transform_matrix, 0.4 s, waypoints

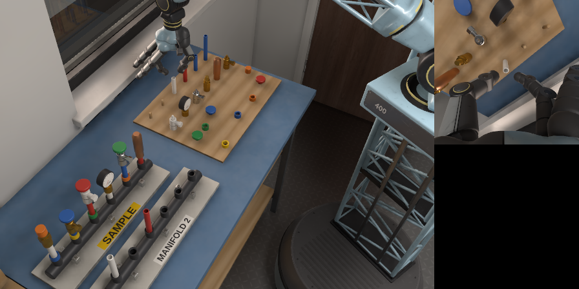R 400 -725 125, 4 -1 -100, 94 -35 4, 30, tips 0 -28 176, 30 123 159, 0 26 178, -30 125 157. Base. Camera 1024 362 1154, -40 -52 -75, -81 59 2
matrix: 0.349 0.936 0.042 0.400 0.937 -0.349 -0.010 -0.725 0.005 0.043 -0.999 0.125; gripper: 0.030; thumb: 0.000 -0.028 0.176; index: 0.030 0.123 0.159; middle: 0.000 0.026 0.178; ring: -0.030 0.125 0.157
base: 0.000 0.000 0.000

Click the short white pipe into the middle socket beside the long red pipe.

matrix: 0.350 0.936 0.044 0.400 0.937 -0.349 -0.016 -0.726 0.000 0.047 -0.999 0.081; gripper: 0.031; index: 0.030 0.125 0.156; ring: -0.030 0.124 0.156
